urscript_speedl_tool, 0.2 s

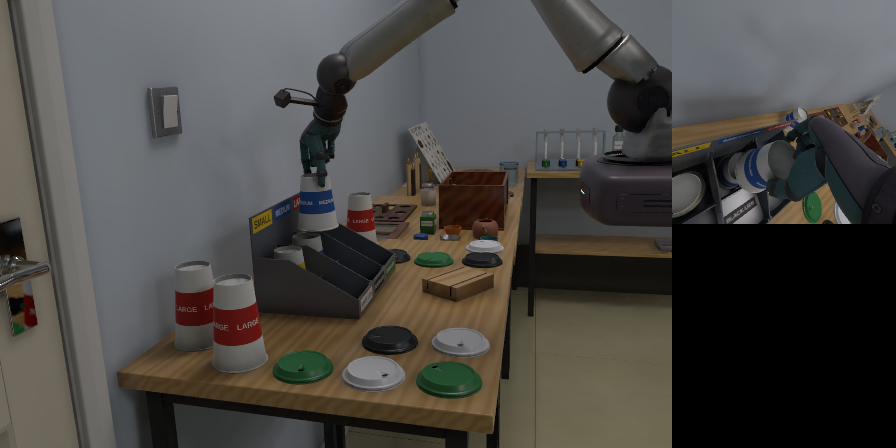R -54 191 1263, 0 100 0, -38 0 93, 38, tips 15 10 124, 15 82 126, 6 43 72, -10 41 64, -22 39 58. Base. Camera 427, -1 22 97, 100 5 0

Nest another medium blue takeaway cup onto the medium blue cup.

speedl(in_tool([0.052, -0.014, 0.014, 0.00, 0.00, -0.02]), a=5)
rq_move(160)
set_thumb([0.000, 0.000, 0.000])
set_index([0.000, 0.000, 0.000])
set_middle([0.000, 0.000, 0.000])
set_ring([0.000, 0.000, 0.000])
set_little([0.000, 0.000, 0.000])
set_base([0.000, 0.000, 0.00])
